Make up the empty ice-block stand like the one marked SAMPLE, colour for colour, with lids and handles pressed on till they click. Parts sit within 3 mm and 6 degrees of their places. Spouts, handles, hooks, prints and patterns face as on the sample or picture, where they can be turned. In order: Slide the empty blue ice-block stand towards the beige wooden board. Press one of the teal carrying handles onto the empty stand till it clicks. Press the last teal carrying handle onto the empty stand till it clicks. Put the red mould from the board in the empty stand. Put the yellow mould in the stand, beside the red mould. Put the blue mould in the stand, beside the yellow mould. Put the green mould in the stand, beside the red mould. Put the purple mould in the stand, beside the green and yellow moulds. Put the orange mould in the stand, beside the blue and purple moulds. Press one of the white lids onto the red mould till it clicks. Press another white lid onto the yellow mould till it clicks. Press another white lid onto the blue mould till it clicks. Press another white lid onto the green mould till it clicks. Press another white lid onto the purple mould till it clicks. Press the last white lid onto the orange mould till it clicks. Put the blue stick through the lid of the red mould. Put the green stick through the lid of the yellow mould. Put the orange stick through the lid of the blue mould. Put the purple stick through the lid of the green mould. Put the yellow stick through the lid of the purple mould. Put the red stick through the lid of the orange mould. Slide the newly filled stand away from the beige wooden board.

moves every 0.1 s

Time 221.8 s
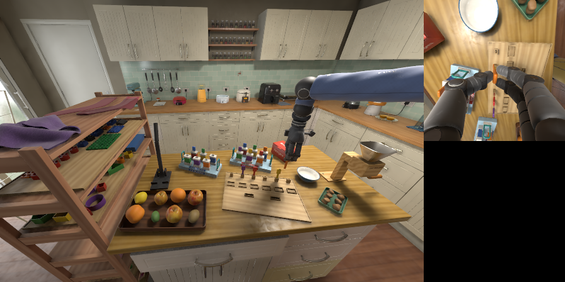C530 R598611406500600498480498402003t500488676i515513678m485512678e655506318 E495530

R440487519500502500500e462488534
R439493519500503500500e462492534
R439497518500503500500e460495535
R438498518500503501500e458497534
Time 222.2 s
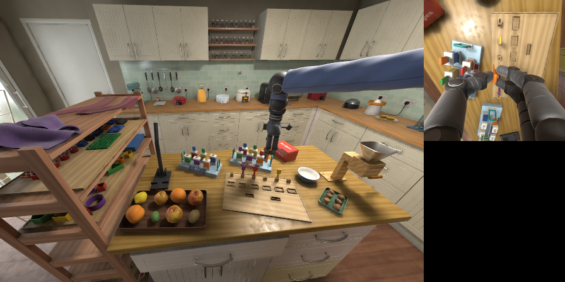C530 R573608414500600497476497403003t500488676i515513678m485512678e637500333 E495530

R438499518501503501500e458499532
R438498519501503500500e456501531
R438498519501503500500e453502531
R438499519501503501500e452504529
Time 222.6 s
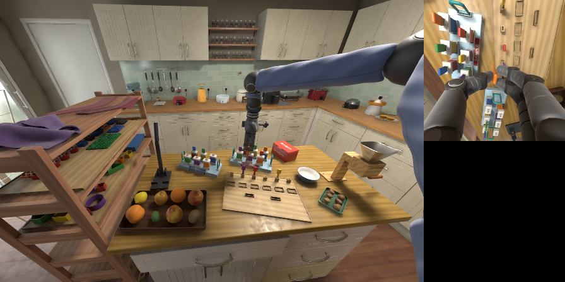C530 R547608423500600497472497404003t500488676i515513678m485512678e618499346 E495530

R439499519501503501500e451504527
R439498519501503501500e448505526
R438498519501503500500e446506524
R439499518500503500500e444506521
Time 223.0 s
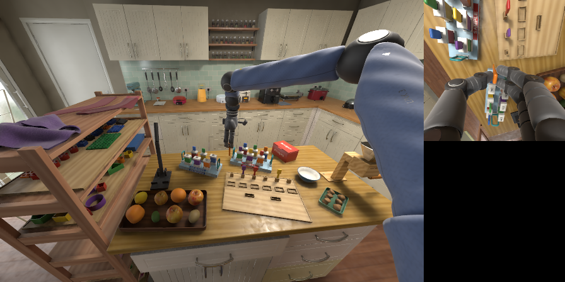C530 R521608431500600497468497405003t500488676i515513678m485512678e595499356 E495530

R445500516e444497514
R454501513501501501500e451497510
R468501509
R481502505
